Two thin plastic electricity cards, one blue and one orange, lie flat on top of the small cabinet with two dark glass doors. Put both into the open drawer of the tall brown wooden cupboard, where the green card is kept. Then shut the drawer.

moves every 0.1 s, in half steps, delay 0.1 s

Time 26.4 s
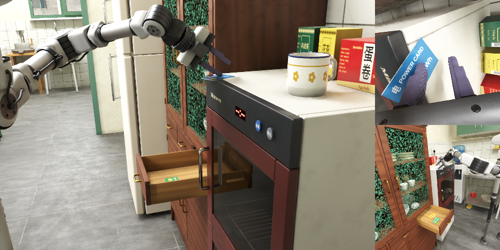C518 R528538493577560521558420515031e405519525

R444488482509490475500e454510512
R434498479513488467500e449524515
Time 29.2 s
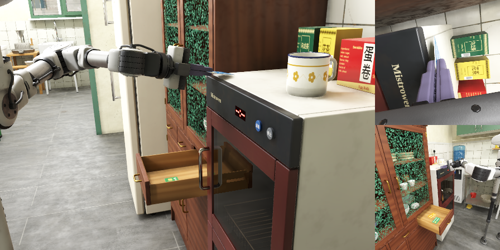C518 R518539491589521540519402509001e399530528

R500484500
R500472500
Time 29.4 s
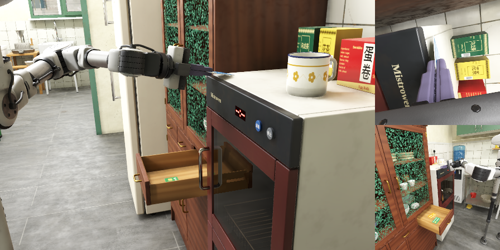C518 R518539491589521540519402509001e399530528

R500476500
hold
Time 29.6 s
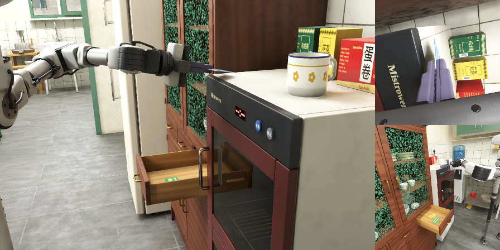C518 R518537491589521540519402508001e399529528

hold
hold
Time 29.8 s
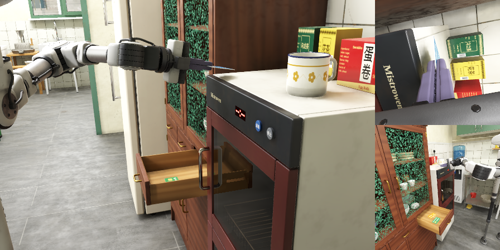C518 R518535491589521540519402508001e399528528

R481498509497502504500
R459496523497502508500
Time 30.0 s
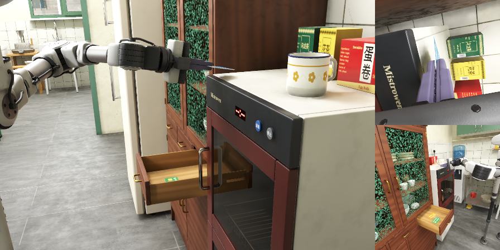C518 R518535491589521540519402509001e399528528

R434496543496504512500e402490505
R426506556494506513500e381496500
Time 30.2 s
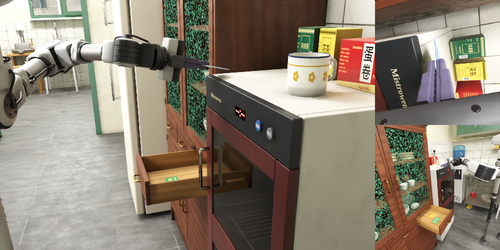C518 R513535494589524539522403510001e393528529

R435526574494506517500
R452548584493506519500
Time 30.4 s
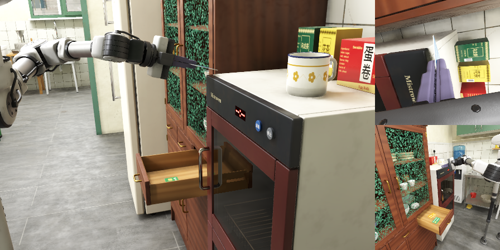C518 R505536500588529537527404511001e382527529

R469562591493506519500
R475570592493506519497
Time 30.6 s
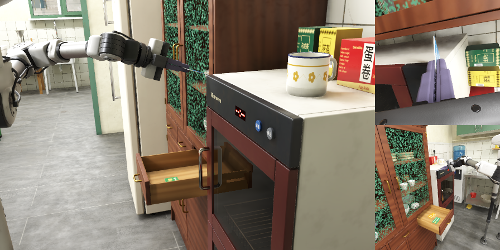C518 R501541509587536534534407513001e371528528

R479572592493506519500
R480572590494506517500
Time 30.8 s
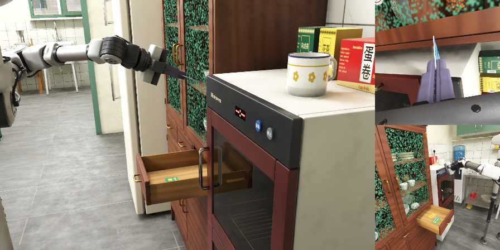C518 R499548518585542532540409514001e364530527

R480570590494504517500
R480570590494504517500e479486491
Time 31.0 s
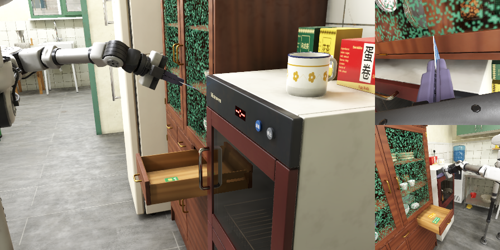C518 R497555527583548529545412515001e360531526

R480572588493506519500e487484494
R480576586495506520500e498492498
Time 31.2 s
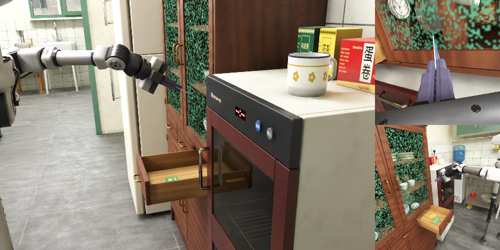C518 R495562536580553526551415516000e357531525

R483580582496506518500e508506503
R487584579496504518500
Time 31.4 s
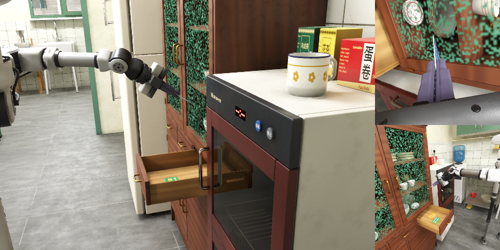C518 R493570544577559524557419516000e357530525

R490586573494504515500
R493592568494504515500
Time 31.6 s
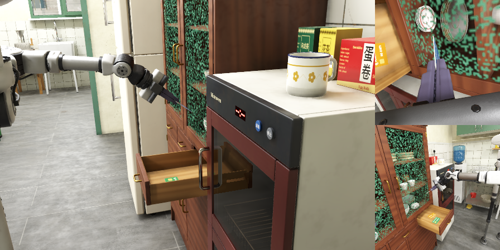C518 R492578552574564521562423517000e358531526

R498598560496502516500
R501604553496502516500
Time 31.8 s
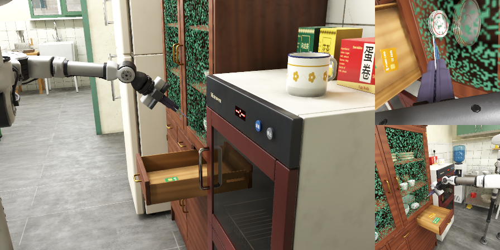C518 R491588559571568519566427518000e361535527

R506608541496502512500
R512610534497500510500
